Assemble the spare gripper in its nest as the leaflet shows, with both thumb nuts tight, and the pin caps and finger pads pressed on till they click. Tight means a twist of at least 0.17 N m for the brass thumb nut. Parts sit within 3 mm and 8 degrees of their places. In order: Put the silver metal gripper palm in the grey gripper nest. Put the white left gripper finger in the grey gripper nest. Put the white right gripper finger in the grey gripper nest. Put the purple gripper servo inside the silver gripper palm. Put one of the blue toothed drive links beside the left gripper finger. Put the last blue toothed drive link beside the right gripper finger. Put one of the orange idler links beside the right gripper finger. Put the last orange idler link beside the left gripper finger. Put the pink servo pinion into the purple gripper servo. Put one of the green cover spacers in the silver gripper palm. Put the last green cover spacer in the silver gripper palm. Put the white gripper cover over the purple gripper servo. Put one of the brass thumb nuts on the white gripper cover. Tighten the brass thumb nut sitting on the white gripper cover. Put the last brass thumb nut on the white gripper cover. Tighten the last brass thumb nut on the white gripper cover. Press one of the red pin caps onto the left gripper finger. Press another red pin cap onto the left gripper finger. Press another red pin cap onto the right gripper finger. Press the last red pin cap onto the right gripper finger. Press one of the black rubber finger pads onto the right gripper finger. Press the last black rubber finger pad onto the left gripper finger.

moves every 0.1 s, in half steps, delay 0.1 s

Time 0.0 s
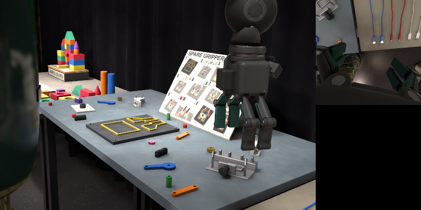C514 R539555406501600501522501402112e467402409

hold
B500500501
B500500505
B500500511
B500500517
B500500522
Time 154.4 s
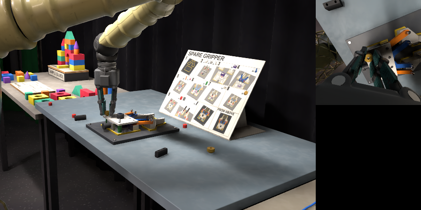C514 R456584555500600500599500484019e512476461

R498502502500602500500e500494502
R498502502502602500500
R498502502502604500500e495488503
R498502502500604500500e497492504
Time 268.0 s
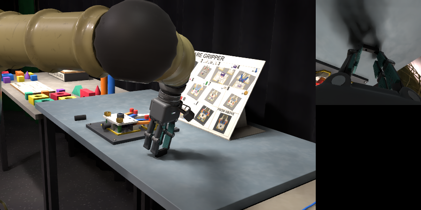C514 R501594498481597517434500425041e491511373

hold
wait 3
R500484502
R500466502
R498438502
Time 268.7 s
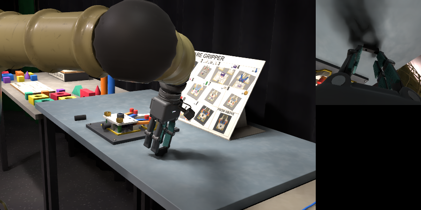C514 R502592498481597517434500425041e491511373

R497416508
R498410534500504500500
R498422565498508500500
R497452595498510500500e552442583
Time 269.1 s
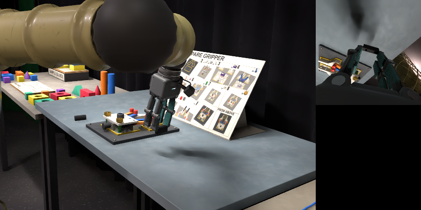C514 R501575502482597518432501426041e491507373

R496482613500512500500e558446604
R497498619502512500500
R497500619504512501500
R495500617502514498500
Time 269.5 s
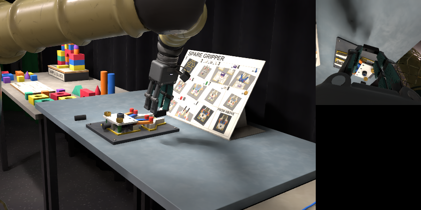C514 R501571526483597518427500432041e503494395

R495500617502514498500e534466612
R495500619502512498500e530474615
R495506615502512500500e524478614
R497518605502512500500e519486605
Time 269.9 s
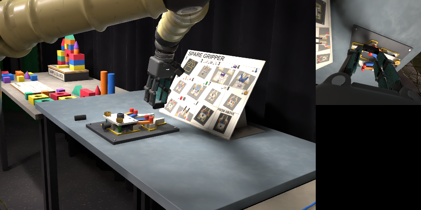C514 R499571552485597520421500439041e511486421

R497536585502510498500e514500588
R499548553502506498500e512514559
R500552524
R501538506
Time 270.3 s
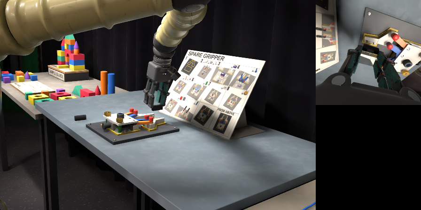C514 R499579568486597521417500444041e514485441

R502522502
R500510500
R498506500
hold
